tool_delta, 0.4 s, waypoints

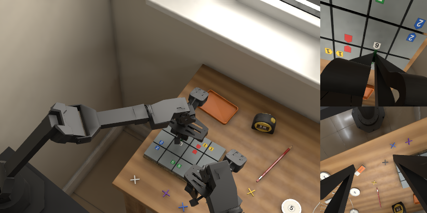R 117 1259 468, -5 100 -4, -76 -1 65, 66. L 67 1392 740, 6 99 10, -84 0 55, 3. Camera 1447, 0 85 52, 100 0 0

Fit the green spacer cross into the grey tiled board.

L501501505500499500497
